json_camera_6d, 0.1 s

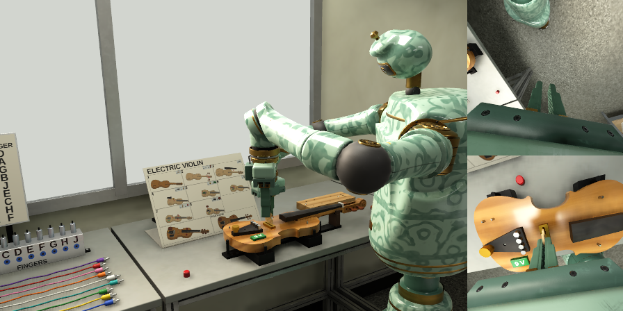R 123 201 1570, 4 97 23, 87 -15 47, 3. L 75 128 1049, 4 97 23, -12 23 -96, 13. Base. Camera 684, -3 -97 -23
{"right": {"position": [0.123, 0.201, 1.570], "rotation": [-0.487, -0.185, 0.853, 0.872, -0.147, 0.466], "gripper": 0.003}, "left": {"position": [0.075, 0.128, 1.049], "rotation": [0.992, -0.009, -0.127, -0.121, 0.235, -0.965], "gripper": 0.013}, "base": [0.000, 0.000, 0.000]}

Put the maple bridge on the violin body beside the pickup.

{"right": {"position": [0.124, 0.203, 1.572], "rotation": [-0.487, -0.185, 0.853, 0.872, -0.147, 0.466], "gripper": 0.000}, "left": {"position": [0.075, 0.128, 1.049], "rotation": [0.992, -0.009, -0.127, -0.122, 0.235, -0.964], "gripper": 0.013}, "base": [0.000, 0.000, 0.000]}
